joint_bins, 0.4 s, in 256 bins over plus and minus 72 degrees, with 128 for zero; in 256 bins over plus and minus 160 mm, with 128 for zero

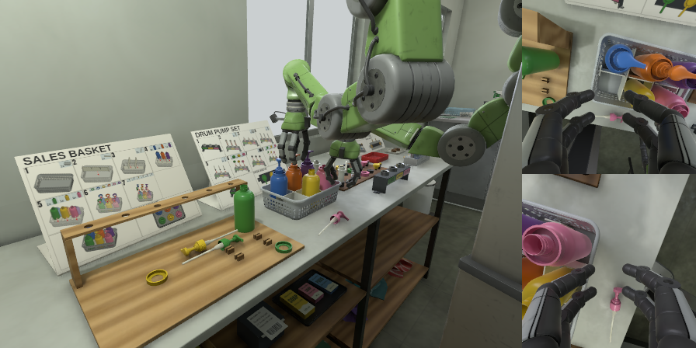R joints -29 -12 37 86 119 138 -64, 434 -47 953, 12 -10 -99, -80 -60 -3, 38, tips 19 -27 147, 18 27 146, -18 27 146, -18 -27 146. L joints -11 -17 75 55 119 148 -108, 483 118 1038, 0 1 -100, 51 -86 0, 41, tips 19 28 146, 18 -28 146, -18 -29 146, -18 29 146. Torso joints 838. Base. Camera -284 589 1276, 86 -40 -31, -42 -91 0

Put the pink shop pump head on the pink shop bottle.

112 129 115 130 137 122 162 77 128 128 128 128 128 128 128 128 128 128 128 128 128 128 128 128 128 128 128 81 128 128 128 128 128 128 128 128 128 128 128 128 128 128 128 128
